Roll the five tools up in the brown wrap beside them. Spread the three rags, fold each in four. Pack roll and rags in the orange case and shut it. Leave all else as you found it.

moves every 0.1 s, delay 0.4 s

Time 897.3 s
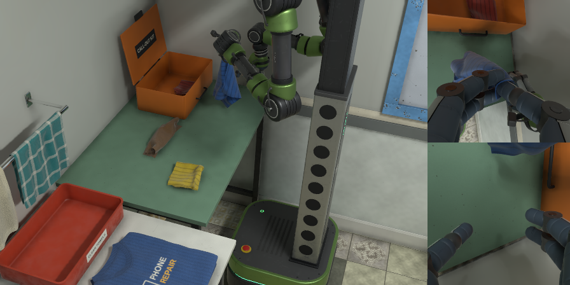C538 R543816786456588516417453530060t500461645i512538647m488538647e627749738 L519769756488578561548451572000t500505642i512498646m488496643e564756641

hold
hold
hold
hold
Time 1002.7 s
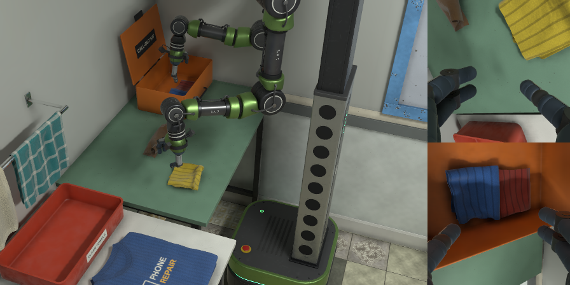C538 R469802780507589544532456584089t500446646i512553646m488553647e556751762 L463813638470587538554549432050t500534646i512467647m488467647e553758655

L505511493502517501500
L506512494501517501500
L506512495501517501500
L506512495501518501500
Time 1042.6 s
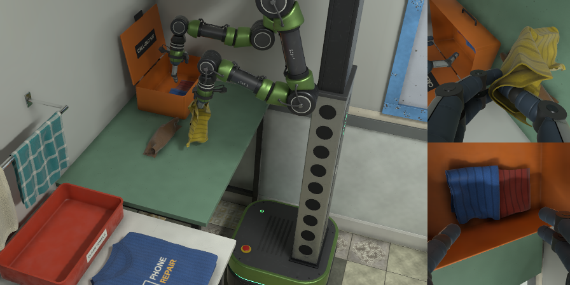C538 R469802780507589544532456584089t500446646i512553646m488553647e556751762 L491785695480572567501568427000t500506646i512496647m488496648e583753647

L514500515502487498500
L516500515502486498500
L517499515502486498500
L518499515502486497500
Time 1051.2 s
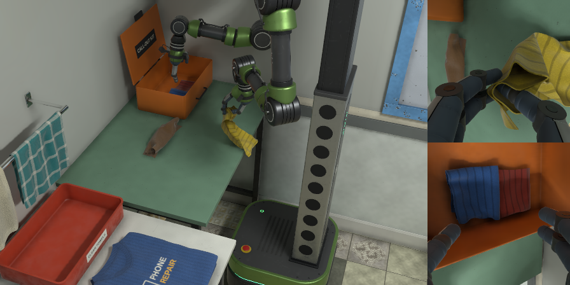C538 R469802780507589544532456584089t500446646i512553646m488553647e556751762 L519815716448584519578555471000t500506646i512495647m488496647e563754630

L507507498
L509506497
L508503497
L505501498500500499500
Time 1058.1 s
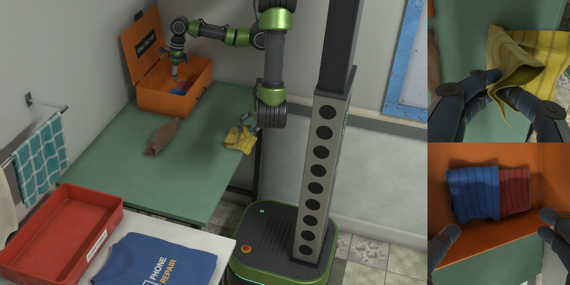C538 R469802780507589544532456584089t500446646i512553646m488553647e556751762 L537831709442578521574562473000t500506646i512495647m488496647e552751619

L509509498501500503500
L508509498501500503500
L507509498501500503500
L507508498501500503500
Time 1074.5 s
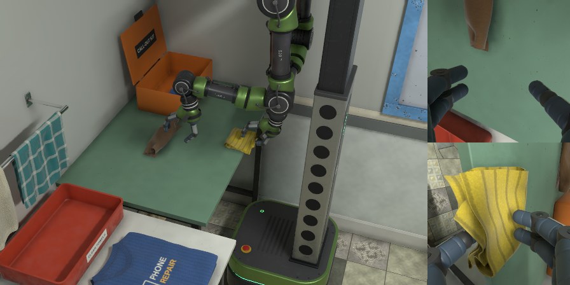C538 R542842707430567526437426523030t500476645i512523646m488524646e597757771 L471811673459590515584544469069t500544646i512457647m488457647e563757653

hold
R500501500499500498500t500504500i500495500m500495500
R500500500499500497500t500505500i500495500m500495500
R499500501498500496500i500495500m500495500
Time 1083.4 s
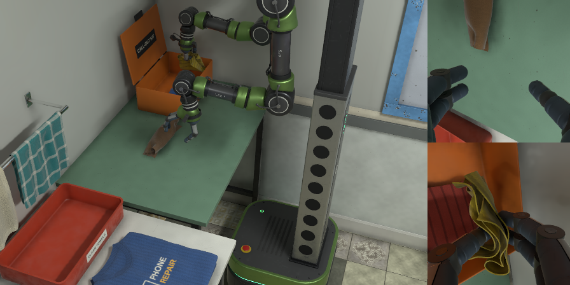C538 R479807821513584553535446576000t500490646i512507647m488507648e558750772 L471811673459590515584544469069t500544646i512457647m488457647e564757653

R501512500
R501513500500501499500
R501513499500501499500
R500513497
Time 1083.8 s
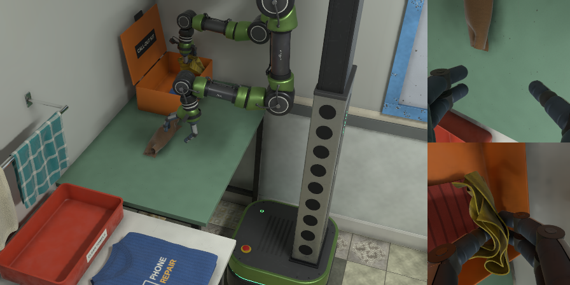C538 R479811822517584552536446576000t500490646i512507647m488507648e556749773 L471811673459590515584544469069t500544646i512457647m488457647e564757653

R499512495499500499500
R498512493
R497512491
R497512490
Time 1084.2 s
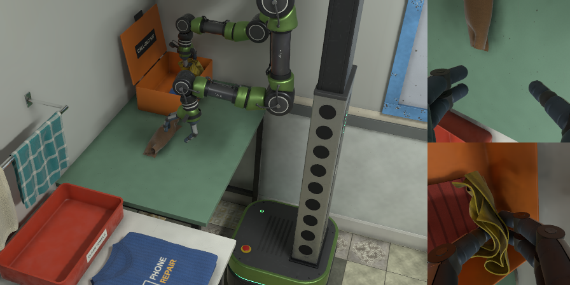C538 R479817822520584551536446576000t500490646i512507647m488507648e554748774 L471811673459590515584544469069t500544646i512457647m488457647e564757653

R497512489500500499500
R497511490
R497511490
R497510490500499499500
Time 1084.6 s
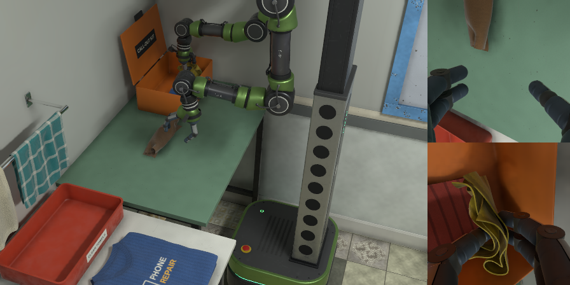C538 R478821820520584550535446576000t500490646i512507647m488507648e553748774 L471811673459590515584544469069t500544646i512457647m488457647e564757653

R497510490500498499500
R497510490500498499500
R498510490501498499500
R497509490501498499500
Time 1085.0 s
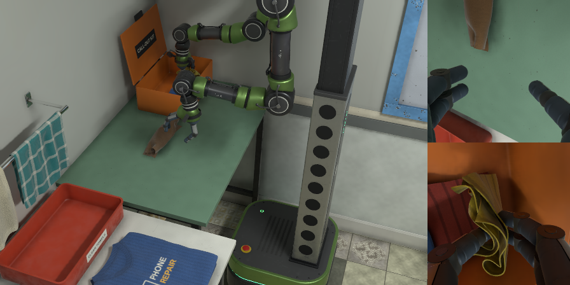C538 R477825816521584550535445576000t500490646i512507647m488507648e550747774 L471811673459590515584544469069t500544646i512457647m488457647e564757653

R497508491501498500500
R497507491
R498507491501498500500
R498507491
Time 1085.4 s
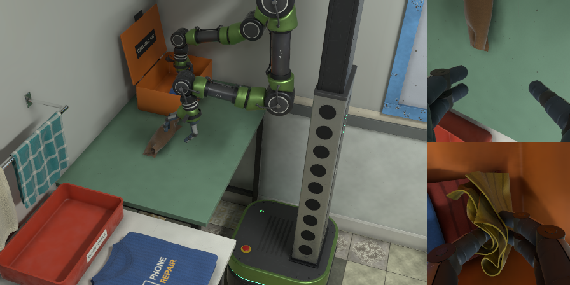C538 R476829813521583551532445577000t500490646i512507647m488507648e548745773 L471811673459590515584544469069t500544646i512457647m488457647e564757653

R498507492501498500500
R498506493
R499503495500499500500
hold
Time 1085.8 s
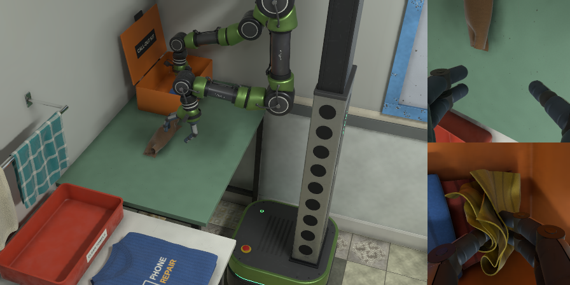C538 R474832810521582553530443577000t500490646i512507647m488507648e546744772 L471811673459590515584544469069t500544646i512457647m488457647e564757653

hold
hold
hold
hold
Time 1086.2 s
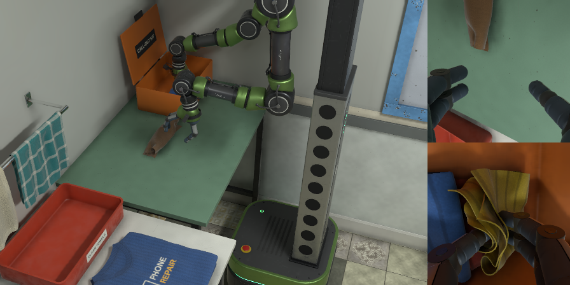C538 R473835807520582554529443577000t500490646i512507647m488507648e544743771 L471811673459590515584544469069t500544646i512457647m488457647e564757653

Rt500522488i500483491m500482490
R501498501t500513493i500491495m500490494
R501497501501500500500t500501498i500502498m500501497
R502497501t500498500i500503499m500503499
R502497501t500493500i500508499m500508499
R502496501i500506500m500507500
R501496502501500500500t500492500i500508500m500508500
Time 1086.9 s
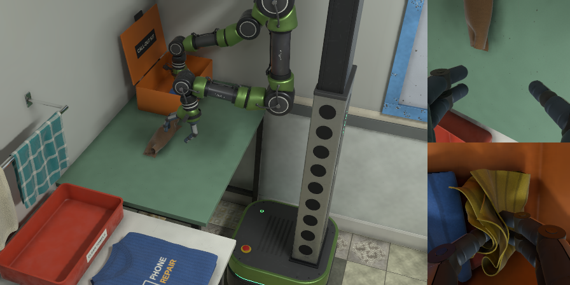C538 R473834807520582554529443577001t500490646i512508647m488508647e544743771 L471811673459590515584544469069t500544646i512457647m488457647e564757653

R501496501t500496500i500504500m500504500
R501496500501500499500t500494500i500506500m500506500
R501496500501500499500
R500496499t500492500i500508500m500508500
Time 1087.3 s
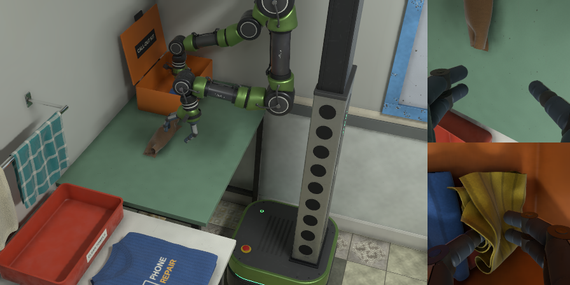C538 R473833808520581554528442576016t500483645i512516646m488516646e545744771 L471811673459590515584544469069t500544646i512457647m488457647e564757653

R500496498501500500500t500496500i500504500m500504500
R500496497501500500500t500493500i500507500m500507500
R500496496501500500500t500496500i500504500m500504500
R500496496501500500500t500494500i500507500m500507500
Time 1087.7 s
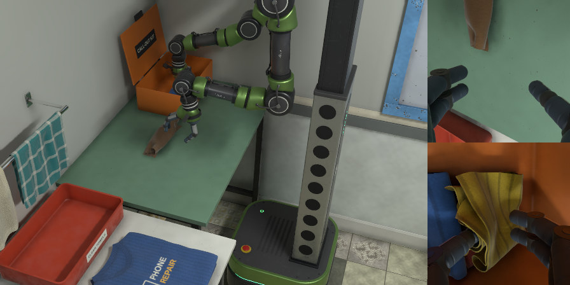C538 R473832808521581555528441576027t500477645i512521646m488521646e544744771 L471811673459590515584544469069t500544646i512457647m488457647e564757653

R499496495501500500500t500497500i500504500m500504500
R499497494t500495500i500506500m500506500
R499497493501500500500
R499496493t500495500i500505500m500505500
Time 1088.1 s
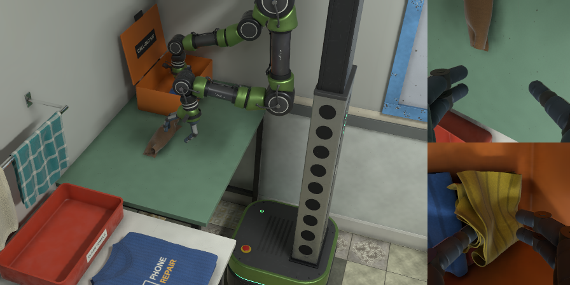C538 R473831807521580556528440575042t500470646i512529646m488529646e545744770 L471811673459590515584544469069t500544646i512457647m488457647e564757653

R499495494t500496500
R499493493t500496500i500504500m500504500
R499490493499500500500t500497500i500504500m500504500
R499487493
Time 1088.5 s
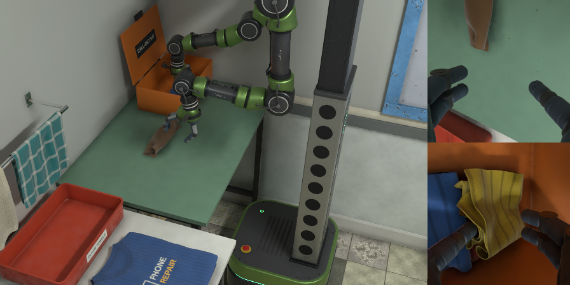C538 R472830805521579557528439574051t500465646i512534646m488534646e544744769 L471811673459590515584544469069t500544646i512457647m488457647e564757653

R499485494498500500500
R499482495498500501500t500499500
R499479496498500501500
R500476497498500501500
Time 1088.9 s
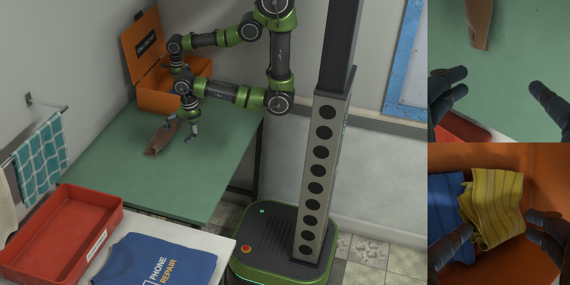C538 R471828803521580557528439575060t500461646i512538646m488538646e545744768 L471811673459590515584544469069t500544646i512457647m488457647e564757653

R501474498
R502473499499500500500
R502472499
R502471499
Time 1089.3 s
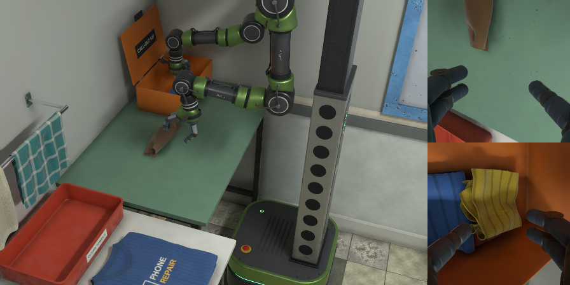C538 R471821801520581555528441576062t500460646i512539646m488539646e547746767 L471811673459590515584544469069t500544646i512457647m488457647e564757653

R502472499
R502476500
R502481500
R502488500
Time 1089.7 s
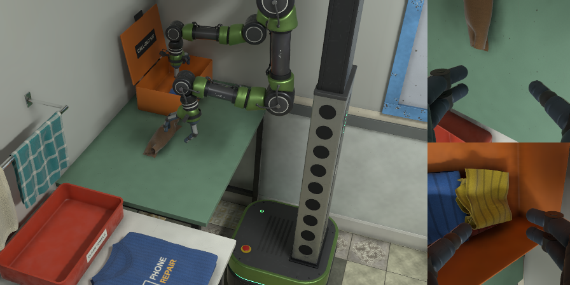C538 R471812800520582554528443577062t500460646i512539646m488539646e549747767 L471811673459590515584544469069t500544646i512457647m488457647e564757653

hold
hold
hold
hold
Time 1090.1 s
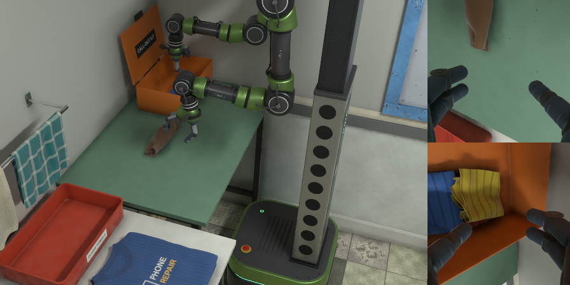C538 R471804800520582554528443577062t500460646i512539646m488539646e550747767 L471811673459590515584544469069t500544646i512457647m488457647e564757653

hold
hold
R501499499
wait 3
R501503502498500501500t500504500i500496500m500496500
R501507503496500502500t500512500i500488500m500488500
R501510504494500503500t500512500i500488500m500488500
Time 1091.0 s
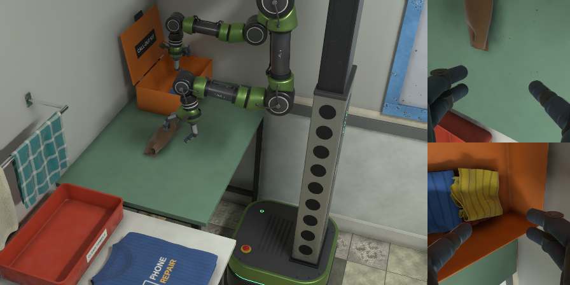C538 R471803800520582554528442577062t500460646i512539646m488539646e550747767 L471811673459590515584544469069t500544646i512457647m488457647e564757653

R502511504493500503500t500512500i500488500m500488500
R502511505492500503500t500512500i500488500m500488500
R502512506492500503500t500503499i500498500m500498500
R501513506492500503500t500510497i500493498m500493498
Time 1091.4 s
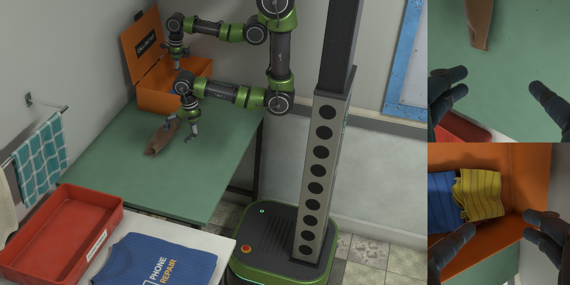C538 R471805800519584552529445578048t500467646i512532646m488532646e550747767 L471811673459590515584544469069t500544646i512457647m488457647e564757653

R502514505492500503500t500501500i500499500m500499500
R502514505491500503500t500508498i500494499m500494499
R502515505491500503500t500499501i500499501m500499501
R503516506491500503500t500503500i500497500m500497500
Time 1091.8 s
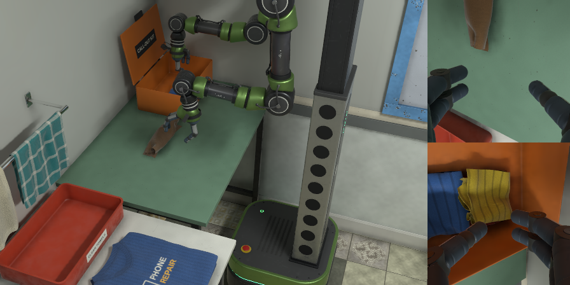C538 R471809802516589544531454583028t500478645i512522646m488523646e551748769 L471811673459590515584544469069t500544646i512457647m488457647e564757653

R503516506491500504500t500510497i500492498m500492498
R503516506491500504500t500501500i500499500m500499500
R503516506491500503500t500495502i500502501m500502501
R503515506491500503500
